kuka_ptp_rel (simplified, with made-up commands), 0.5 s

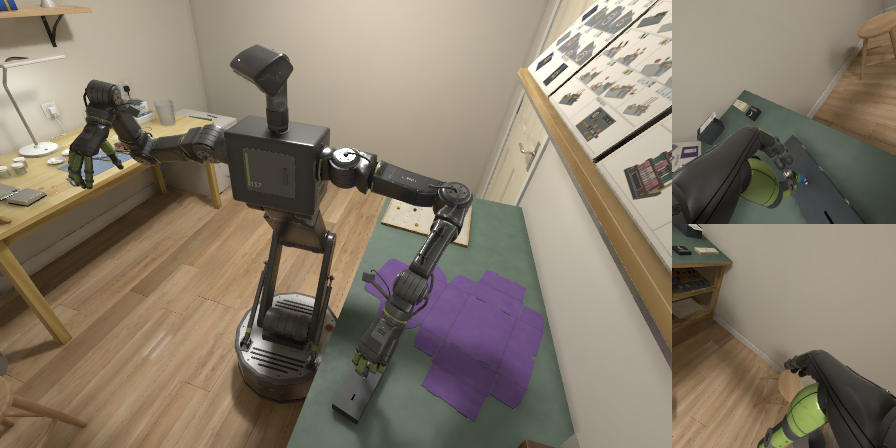R joints -25 68 82 129 93 -110 18, 255 -440 342, 0 0 -100, 100 0 0, 96, tips 15 -12 123, 21 106 124, 4 106 125, -13 107 122, -28 104 102. L joints 71 83 -87 103 90 -38 -10, 454 393 95, 0 1 -100, -89 45 0, 18, tips 15 -30 124, 24 -63 125, 6 -63 125, -10 -40 64, -22 -39 59. Torso joints 448. Base. Camera 904 384 835, -78 -16 -60, -25 97 6

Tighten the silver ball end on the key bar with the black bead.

L: GRIP(5.5)
L: SET_thumb({thumb_x -0.2, thumb_y -5.9, thumb_z -0.1})
L: SET_index({index_x 0.0, index_y 3.5, index_z 0.0})
L: SET_middle({middle_x 0.0, middle_y 5.9, middle_z 0.0})
L: SET_ring({ring_x 0.1, ring_y -0.5, ring_z 1.9})
